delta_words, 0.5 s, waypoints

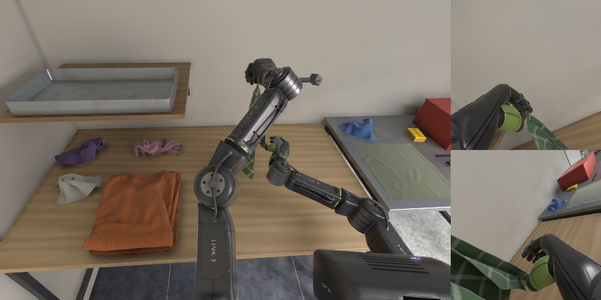R 181 598 763, -46 27 84, 88 0 48, 30, tips 15 25 124, 21 69 125, 4 70 125, -13 70 122, -28 72 109. L 120 341 746, -13 79 60, 16 62 -77, 0, tips 16 -51 119, 23 -55 125, 4 -57 126, -13 -51 122, -28 -53 109. Base. Camera 777, 1 65 76, 100 -1 0

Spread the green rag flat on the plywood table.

R left 4 near 2 close 11t500506499i500494500m500496500r500493500l501492500 Lt503485492i497515493m501509496r500500500 B500500500
